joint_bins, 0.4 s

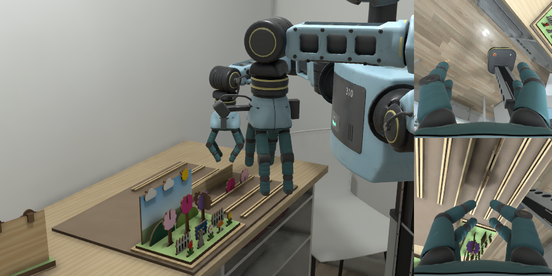R joints 85 93 -89 133 -92 87 55, 336 -338 144, -1 0 -100, -96 26 1, 22, tips 19 -19 131, 19 19 131, -19 19 131, -19 -19 131. L joints 0 124 20 119 -51 89 -56, 363 305 335, 0 0 -100, 0 -100 0, 112, tips 19 66 131, 19 -66 131, -19 -66 131, -19 66 131. Torso joints 746. Base. Camera 569 1188 676, -11 -95 -30, -99 12 -1

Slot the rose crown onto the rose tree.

112 147 115 125 112 102 160 50 128 128 128 128 128 128 128 128 128 128 128 128 128 128 128 128 128 128 128 255 128 128 128 128 128 128 128 128 128 128 128 128 128 128 128 128
